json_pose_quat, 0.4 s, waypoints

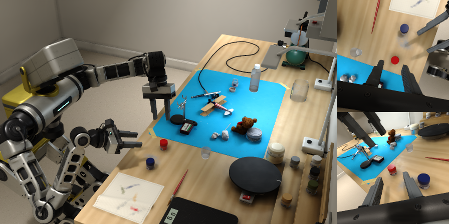R 449 -28 86, 65 68 -33, 70 -71 -8, 45. L 512 58 153, 20 -23 -95, -98 -6 -19, 40. Camera 972 -964 935, -32 76 -56, 92 39 1
{"right": {"position": [0.449, -0.028, 0.086], "rotation": [0.249, -0.765, -0.286, -0.521], "gripper": 0.045}, "left": {"position": [0.512, 0.058, 0.153], "rotation": [0.012, 0.711, -0.686, 0.152], "gripper": 0.040}}

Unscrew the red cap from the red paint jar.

{"right": {"position": [0.470, 0.010, 0.070], "rotation": [0.204, -0.774, -0.289, -0.525]}, "left": {"position": [0.517, 0.050, 0.124], "rotation": [0.004, 0.684, -0.729, 0.026]}}
